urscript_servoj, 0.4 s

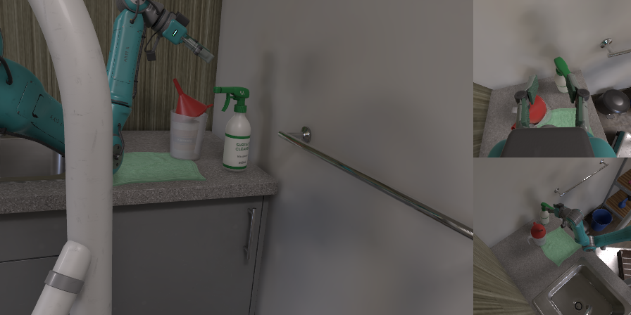R joints -7 50 113 -47 -109 26, 961 -82 1248, 59 -62 -51, -78 -60 -17, 50. Camera -73 -598 1301, 90 34 -29, 38 -92 10
servoj([-0.1198, 0.8694, 1.9679, -0.8217, -1.9087, 0.4585])
rq_move(123)

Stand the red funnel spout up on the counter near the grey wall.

servoj([-0.3149, 0.8736, 1.7826, -1.1009, -1.8764, 0.6912])
